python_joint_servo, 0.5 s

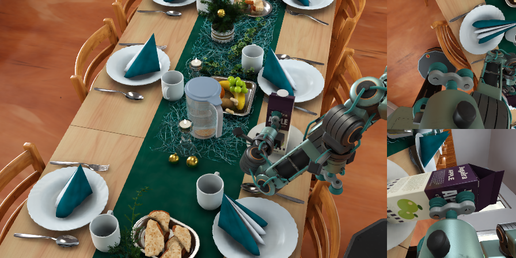R joints 90 -12 -28 84 76 -73 162, 361 -463 156, -85 -53 -2, 1 -5 100, 0. L joints 138 -15 53 69 58 -61 -4, 524 -75 360, 0 0 -100, 0 -100 0, 40. Torso joints 589. Camera 1214 495 1390, -35 -61 -71, -86 51 -1
right.servo_j([1.574, -0.211, -0.491, 1.466, 1.321, -1.268, 2.832])
right.gripper.move(0.000)
left.servo_j([2.414, -0.268, 0.928, 1.202, 1.008, -1.061, -0.061])
left.gripper.move(0.040)
torso.move(0.589)

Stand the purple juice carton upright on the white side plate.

right.servo_j([1.589, -0.198, -0.468, 1.471, 1.316, -1.256, 2.848])
right.gripper.move(0.040)
left.servo_j([2.415, -0.269, 0.928, 1.201, 1.008, -1.062, -0.061])
